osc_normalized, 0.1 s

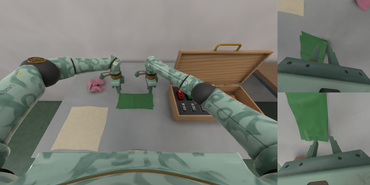R 521 -76 64, -13 -2 -99, 98 13 -13, 40. L 518 138 65, -14 0 -99, 99 0 -14, 26. Base. Head 0 54. Camera 123 0 592, 58 0 -81, 0 -100 0

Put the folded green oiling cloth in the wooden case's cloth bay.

[-0.015, 0.018, 0.018, 0.000, -0.012, 0.095, 0.17, -0.016, 0.052, 0.043, 0.000, -0.016, 0.002, 0.53, 0.000, 0.000, 0.000, 0.000, 0.000]
